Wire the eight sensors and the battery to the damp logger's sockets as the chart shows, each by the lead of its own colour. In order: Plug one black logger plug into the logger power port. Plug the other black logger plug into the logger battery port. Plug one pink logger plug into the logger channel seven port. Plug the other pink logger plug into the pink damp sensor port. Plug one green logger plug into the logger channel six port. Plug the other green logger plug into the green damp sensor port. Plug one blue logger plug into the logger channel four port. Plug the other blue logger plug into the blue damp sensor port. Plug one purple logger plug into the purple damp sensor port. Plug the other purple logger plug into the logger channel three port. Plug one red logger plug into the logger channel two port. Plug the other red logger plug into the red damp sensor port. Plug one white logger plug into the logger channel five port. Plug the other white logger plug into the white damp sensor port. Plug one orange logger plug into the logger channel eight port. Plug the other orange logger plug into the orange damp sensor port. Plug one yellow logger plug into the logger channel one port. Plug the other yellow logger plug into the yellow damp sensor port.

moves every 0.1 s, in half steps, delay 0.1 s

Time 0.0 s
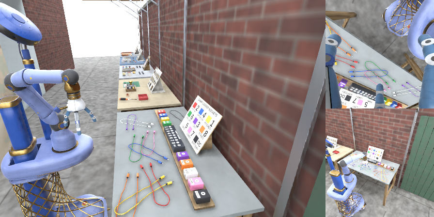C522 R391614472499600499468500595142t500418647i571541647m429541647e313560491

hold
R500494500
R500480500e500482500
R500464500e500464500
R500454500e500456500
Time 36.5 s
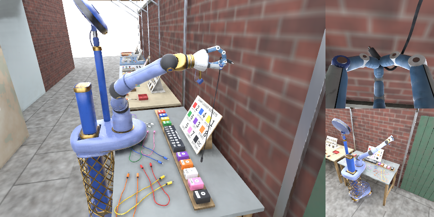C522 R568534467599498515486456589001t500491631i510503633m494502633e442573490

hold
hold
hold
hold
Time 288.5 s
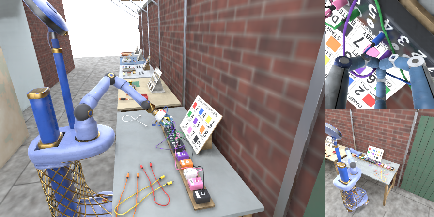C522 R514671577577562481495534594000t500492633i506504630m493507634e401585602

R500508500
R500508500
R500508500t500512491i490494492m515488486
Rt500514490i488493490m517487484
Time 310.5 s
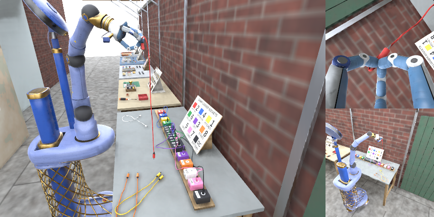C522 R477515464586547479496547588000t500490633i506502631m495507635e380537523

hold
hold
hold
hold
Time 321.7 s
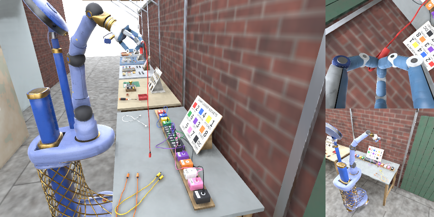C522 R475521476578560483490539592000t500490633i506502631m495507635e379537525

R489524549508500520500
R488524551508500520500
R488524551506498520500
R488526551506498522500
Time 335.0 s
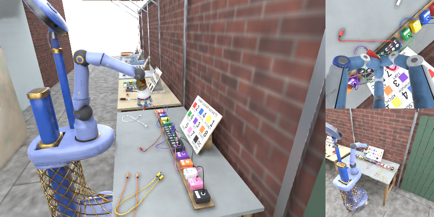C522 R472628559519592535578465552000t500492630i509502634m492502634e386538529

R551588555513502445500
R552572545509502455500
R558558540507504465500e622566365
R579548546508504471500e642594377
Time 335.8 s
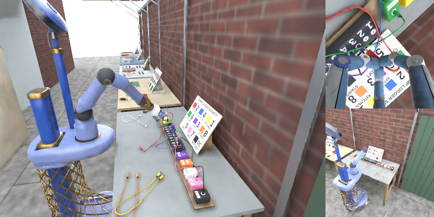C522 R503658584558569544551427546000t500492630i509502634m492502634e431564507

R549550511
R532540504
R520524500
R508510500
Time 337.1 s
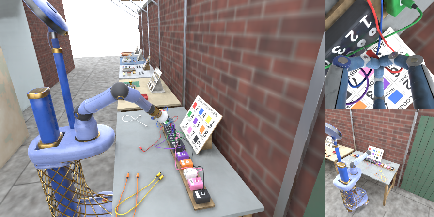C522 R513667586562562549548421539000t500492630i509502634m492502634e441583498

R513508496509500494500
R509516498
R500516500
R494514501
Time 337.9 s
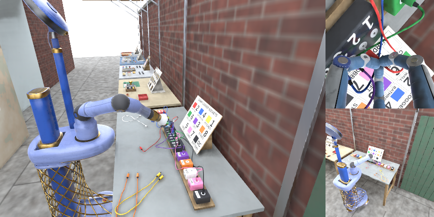C522 R512671586564557552545418535000t500492630i509502634m492502634e442591492

R475500505e497502493
R475500505e499502496
R479502504e498502498
R487502504
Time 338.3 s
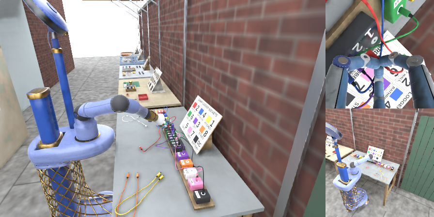C522 R506671587564557552545418534000t500492630i509502634m492502634e441592491

R502498500
R517496497
R527498495
R530496494
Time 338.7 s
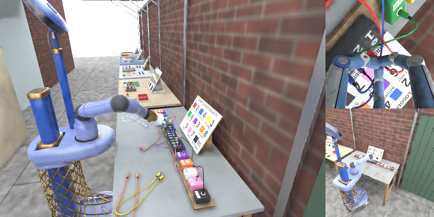C522 R508671587564557552545418534000t500492630i509502634m492502634e442592492

R523496494
R517498495
hold
R502498498
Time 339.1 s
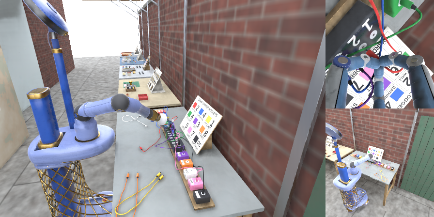C522 R513670586564557552545418535000t500492630i509502634m492502634e442591493

hold
R500500500
hold
hold
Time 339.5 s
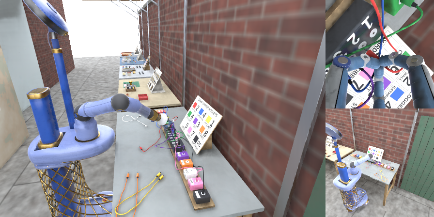C522 R513670586564557552545418535000t500492630i509502634m492502634e442591493

hold
R500500500501500504500
R500502502501500506500
R500506502501500504500
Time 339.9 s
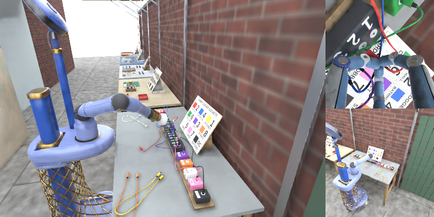C522 R513671586562558552547419534000t500492630i509502634m492502634e442590493

R500508502501500504500
R500510500
R500508500e503516493
R500508500e503516493
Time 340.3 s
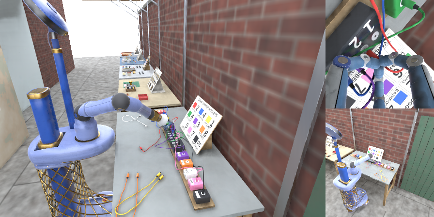C522 R513672586561559553548419534000t500492630i509502634m492502634e442591493

Re502508498
hold
R500504500
hold
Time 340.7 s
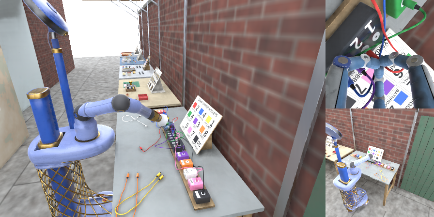C522 R513673586561559553548419534000t500493630i509502634m492503634e443592493

hold
R500506502
R498508502
R498512500
R498512500
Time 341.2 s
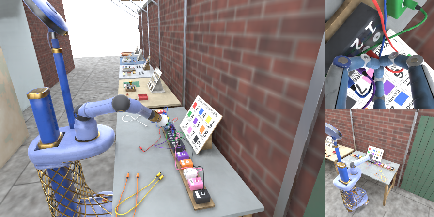C522 R513673586561559553548419534000t500493630i509502634m492503634e443593493

R500516500
R500520500i479491482m522489481
R500522500
R502522502
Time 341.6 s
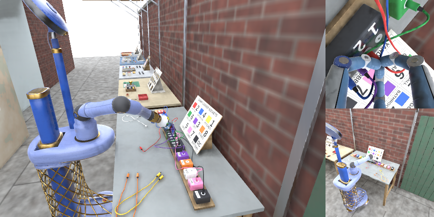C522 R512675586562559553548419534000t500494630i509503634m493504634e443595492

R500518502
R502520502
Ri479489481
hold
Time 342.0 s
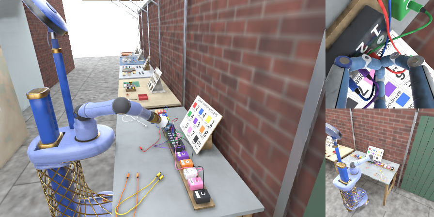C522 R512675586562558553548419534000t500495630i509504634m493505634e444596492

hold
R502508500
R500498500
R500496500t500504496i484492486m515491486
Rt500497500i495499494m503498494
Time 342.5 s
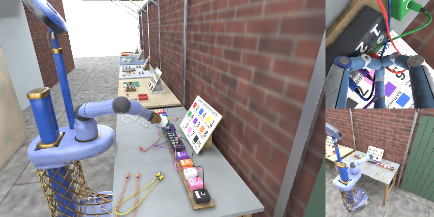C522 R512675586561559553549419534000t500493630i509503634m493504634e443594493

Rt500492502i503505498m495504498
Ri505506499m494505499
Rt500493503i505506500m494505500
Rt500495502i503502500m494503500
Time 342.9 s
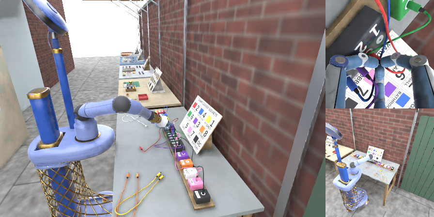C522 R512675586561559553549419534011t500486632i512507632m489507632e443594493

Rt500498501m496502500
Rt500497500i502501500m495502500
Rt500494500i504502500m493503500
Rt500494500
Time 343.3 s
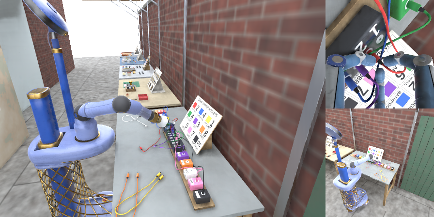C522 R512675586561559553549419534019t500483632i515509632m483510632e443594493

Rt500494500
Rt500494501m498501501
R497496495t500494502
R493488493t500494503m500500501
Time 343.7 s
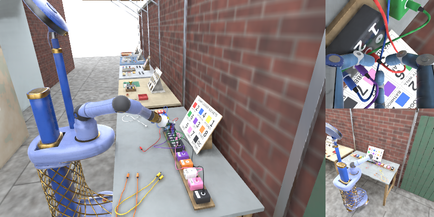C522 R512674586561559553549419534026t500481631i517510632m479512632e443593493

R486472487502502502500m501499500
R479456480505504507500t500500501m502498500
R469446470509504516500t500503500m503498500
R465442461511508527500
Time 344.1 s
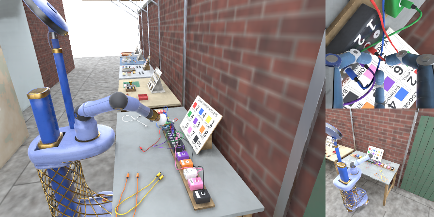C522 R509669583561560552551420532029t500476633i517510632m480512633e439586491

R460444454515512538500
R457450449518514546500t500501499
R460458445519518550500
R462462446516520552500
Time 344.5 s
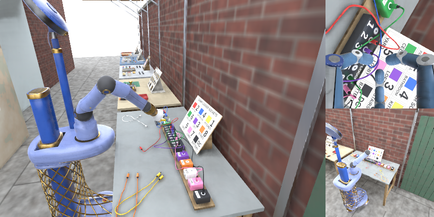C522 R499657571546570555576437516025t500479633i518510632m482510633e420558501

R462468444514522554500
R461476439512522555500
R461486438508524554500
R461496439505524556500
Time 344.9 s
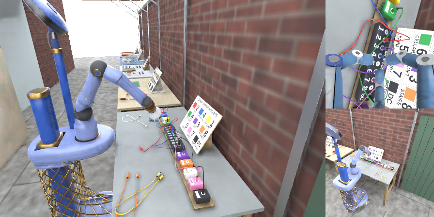C522 R490651559526578556596471496025t500479632i518510632m482510633e412548514

R460504441502526555500
R462512442500526555500
R462520446498526555500
R463528448493526556500
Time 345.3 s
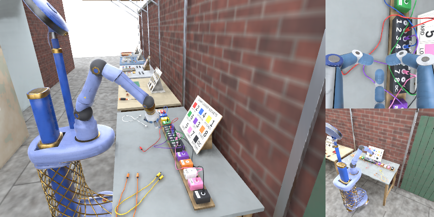C522 R480652546505584555596511475025t500479632i518510632m482510633e415550514

R464536452489526555500
R464546456488528553500
R464556463486526550500
R466566467482526550500
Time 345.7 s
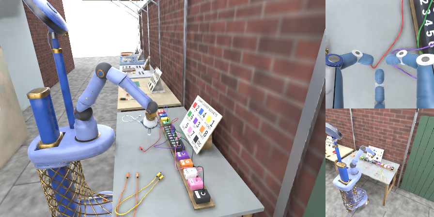C522 R472661536482585550578543455025t500479632i518510632m482510633e423556513

R468572476484522542500
R471574482486516532500
R474568487490510522500
R481556494494506511500
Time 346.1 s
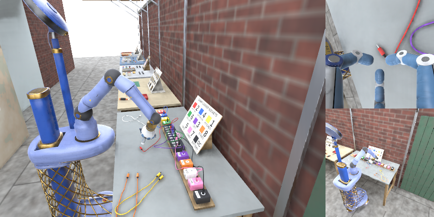C522 R464676531465582545555557439025t500479632i518510632m482510633e434565513

R486540497
R492524498
R496510499
hold
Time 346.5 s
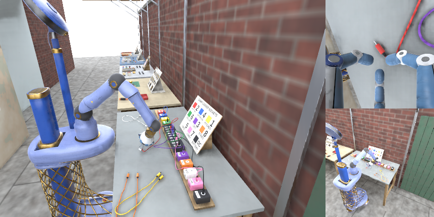C522 R462684530464582545552558437025t500479632i518510632m482510633e436568512

hold
R495510505
R489520512
R484532517500498502500
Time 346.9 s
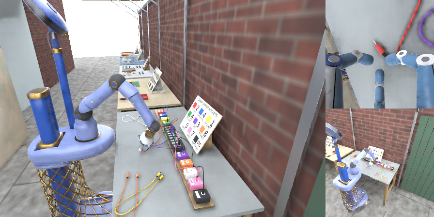C522 R461685531464582544553557437025t500479632i518510632m482510633e437569513

R482538517
R487534514
R492526509
R497518504
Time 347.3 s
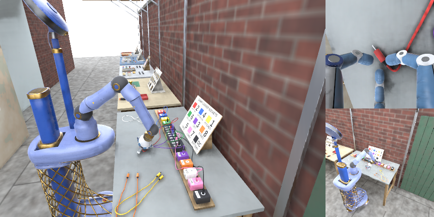C522 R458693534462582544553558438025t500479632i517510632m482510633e440573513

R498512502498500500500t500502501i498499501m503499500
R498512502t500504500i497500501m504499500
R497514504t500505500i496500501m505500501
Rt500505500i495500501m505500501
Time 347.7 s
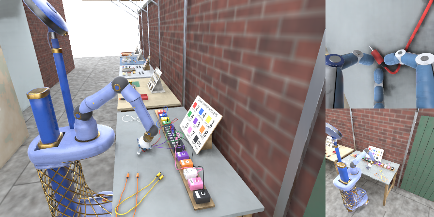C522 R458694534464583543553556437020t500482633i517507632m483506632e440573513

Rt500504500m505501501
Rt500499500i495501500m506500500
Ri494500500m506500500
Rm506500500
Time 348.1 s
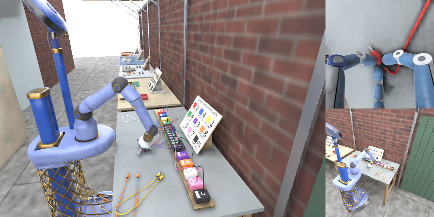C522 R459694534464583543554556437014t500484632i515505632m488504632e440573513

Ri499503500m505500500
R495506503m505500500
R495500503t500502499i495502498m504501498
R495490503t500503499i493500498m505500497
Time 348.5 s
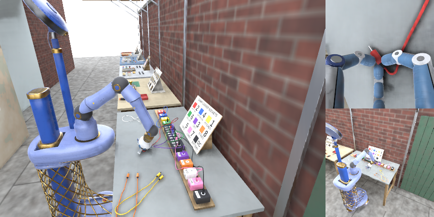C522 R458694534464583543554556437011t500483632i514504632m492503633e440573513

R496478501t500504498i492499497m505499496
R498462502i492498496
R500450500t500503499i493497497m506498496
R500456500t500503499i492497496m507497495
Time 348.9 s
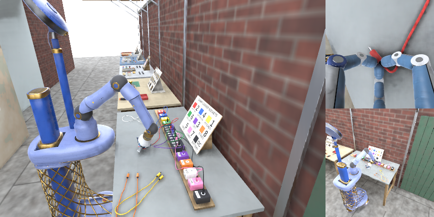C522 R458688534463582543553557437006t500486630i511505631m493503632e436567514

R500468500t500503499m508497495
R500484500t500504499i491496495m510496494
R500494500t500504498i490496494m511496493
Rt500505498i489495493m511495492
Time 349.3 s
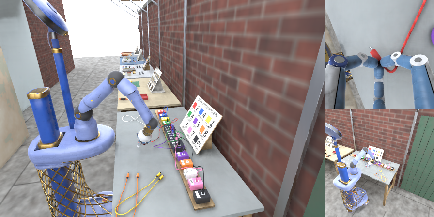C522 R458682534463582543553557437003t500489630i510504632m493502633e434565515

Rt500504498i488496492m512496491
R500498502t500505498i487495492m513495490
R498490508502498498500t500505497i486495491m514495489
R495476517502496492500t500506497i486495490m515494489
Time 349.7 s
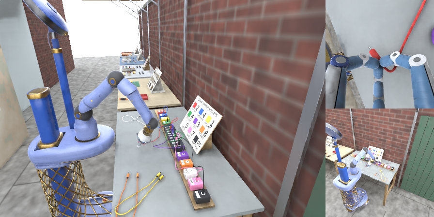C522 R458682535463582543553557437002t500490630i510503632m493501633e433564515

R491456535503492484500i485494489m516494488
R490440553505488476500t500507496i484494488m517493487
R488430573504482468500t500508495i483493487m518493486
R489430588503480462500m519492485
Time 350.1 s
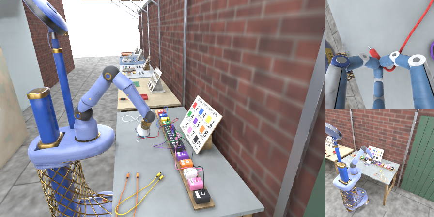C522 R456672544472586543565550443002t500491630i510503633m493501633e421552521

R493434600504478458500t500509494i482492486m519492484
R498444607502476460500t500510493i481492484m520491482
R503454611499476461500i480492484m521491482
R506462617499478461500
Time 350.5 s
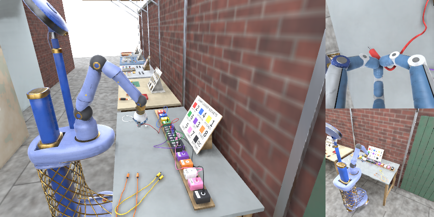C522 R456659566492591540586527457001t500491631i510503633m493501634e404543530

R510470618497478463500
R513476621495478462500t500511492i480492483m521491481
R515482621495478464500
R518488620492480466500
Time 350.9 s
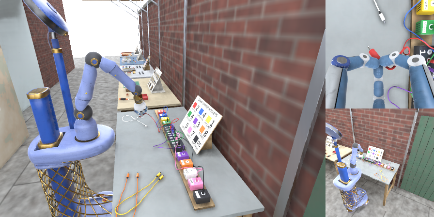C522 R459653592511592537596500472001t500491631i509502633m493501634e400541538

R522494620490480466500
R526498621490480466500
R528502619488482465500
R532508618486482465500
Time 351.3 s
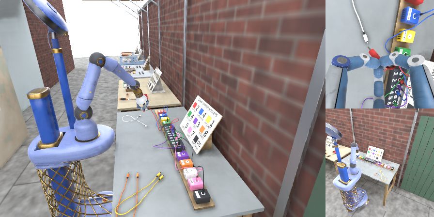C522 R464651617528590533596474489001t500491631i509502634m493501634e402545554

R537514617484480464500
R541518616482480464500
R544522612481482464500
R547528607479482463500
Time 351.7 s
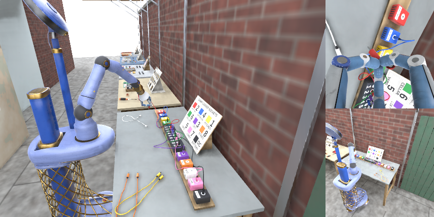C522 R473654643545585528587451507001t500491631i509502634m493502634e400557578

R554534602478484465500
R557540595478486467500
R557544582483488474500
R556544570488490479500
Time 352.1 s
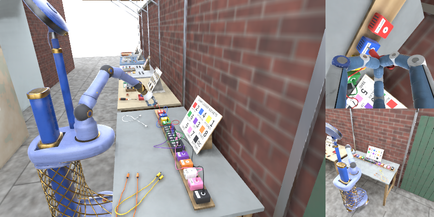C522 R484661665560577521572436527001t500491631i509502634m493502634e401578597

R551538551492494486500
R544532537
R533522521
R520516510
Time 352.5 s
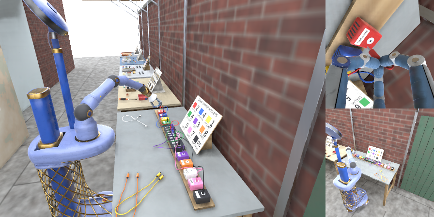C522 R494668675565574519567433532001t500491631i509502634m493502634e408594602

hold
hold
R502500500500498498500
hold
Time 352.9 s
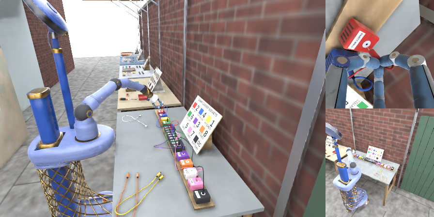C522 R495670676565573520566432532001t500491631i509502634m493502634e409596603

hold
R501502496505500497500
R503506494507500495500
R503508496507500495500
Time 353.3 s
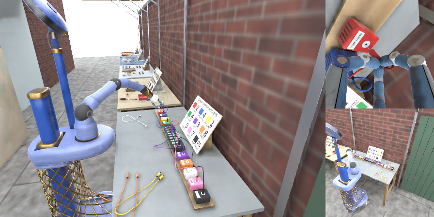C522 R496670676566572522565431531001t500491631i509502634m493502634e407595603

R503512496507502497500
R500512498
R498512500
R500514500
